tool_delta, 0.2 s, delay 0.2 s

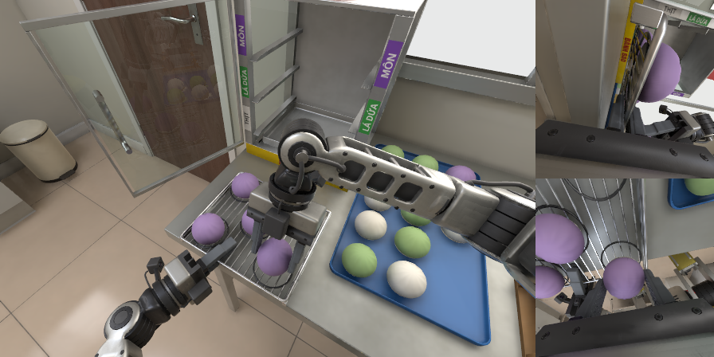R 12 402 191, -17 94 -29, 87 0 -49, 62. L -78 461 239, 72 -1 69, 0 -100 -1, 5. Base. Head 0 47. Camera 490, 0 73 68, 100 0 0

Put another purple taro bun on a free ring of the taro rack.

R502498507500500500499 L500502500499500500495 E499500
